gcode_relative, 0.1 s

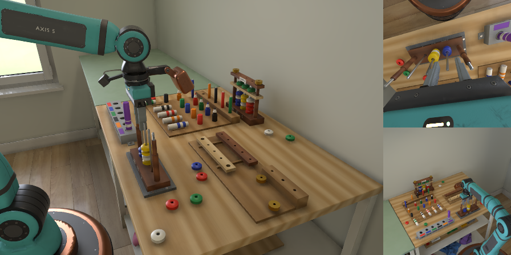R 422 -138 902, 0 1 -100, 19 98 1, 38. Base. Camera 134 -838 1258, 49 74 -45, 83 -56 -1

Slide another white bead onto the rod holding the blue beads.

G91 G1 X-3.5 Y-3.5 Z15.7
